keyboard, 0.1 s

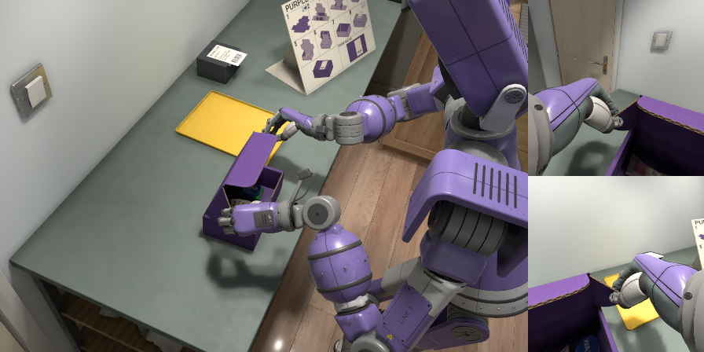R 73 846 877, -69 71 -14, -43 -25 87, 0, tips 15 41 123, 20 53 126, 5 53 125, -12 48 121. L -12 845 628, -49 71 51, 85 26 45, 0, tips 16 -40 123, 18 -53 125, 4 -51 125, -13 -48 122. Base. Camera 994, 6 75 66, 100 -8 0

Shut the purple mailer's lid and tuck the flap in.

R> s4 e1 l1 L> d1 l1
